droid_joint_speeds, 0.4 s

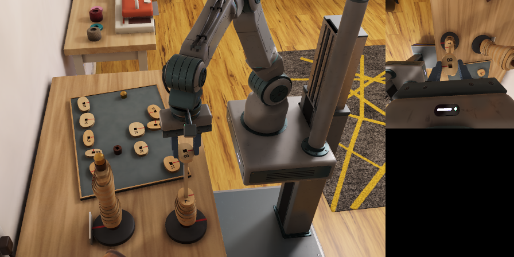R joints -16 20 46 86 -15 80 147, 374 377 307, 0 0 -100, 100 10 0, 39. Torso joints 497. Base. Camera 438 1070 1014, -9 -73 -67, -99 11 1

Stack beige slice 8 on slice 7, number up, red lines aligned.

[0.03, 0.00, -0.01, 0.16, 0.02, -0.21, 0.00, 0.68, 0.000, 0.000, 0.000, 0.000]
